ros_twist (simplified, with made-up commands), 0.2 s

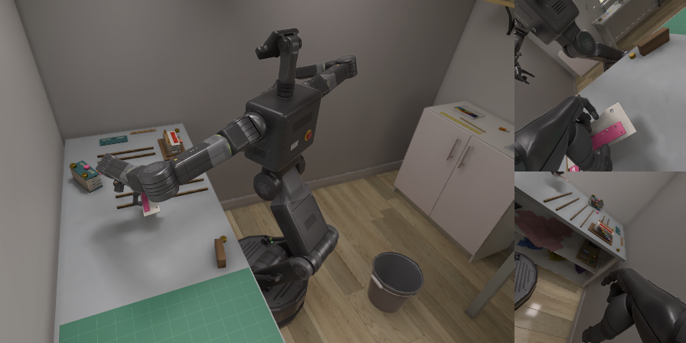R 323 -381 967, 0 0 -100, 64 77 0, 59, tips 15 -4 124, 15 97 125, 6 43 74, -10 40 66, -22 39 59. L 276 452 898, -2 -1 -100, 51 86 -2, 32, tips 15 -15 111, 15 -79 114, 6 -44 65, -10 -42 57, -22 -41 52. Base. Camera -594 1000 1811, 45 -66 -61, -80 -60 6

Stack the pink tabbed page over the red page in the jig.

right_twist: {linear: {x: 0.000, y: 0.000, z: 0.000}, angular: {x: 0.00, y: 0.00, z: 0.00}}
right_gripper: {position: 0.059}
right_thumb: {thumb_x: 0.000, thumb_y: 0.000, thumb_z: 0.000}
right_index: {index_x: 0.000, index_y: 0.000, index_z: 0.000}
right_middle: {middle_x: 0.000, middle_y: 0.000, middle_z: 0.000}
right_ring: {ring_x: 0.000, ring_y: 0.000, ring_z: 0.000}
right_little: {little_x: 0.000, little_y: 0.000, little_z: 0.000}
left_twist: {linear: {x: 0.117, y: -0.147, z: 0.124}, angular: {x: 0.08, y: 0.03, z: 1.14}}
left_gripper: {position: 0.028}
left_thumb: {thumb_x: 0.000, thumb_y: 0.000, thumb_z: 0.000}
left_index: {index_x: 0.000, index_y: 0.000, index_z: 0.000}
left_middle: {middle_x: 0.000, middle_y: 0.000, middle_z: 0.000}
left_ring: {ring_x: 0.000, ring_y: 0.000, ring_z: 0.000}
left_little: {little_x: 0.000, little_y: 0.000, little_z: 0.000}
cmd_vel: {linear: {x: 0.000, y: 0.000}, angular: {z: 0.00}}
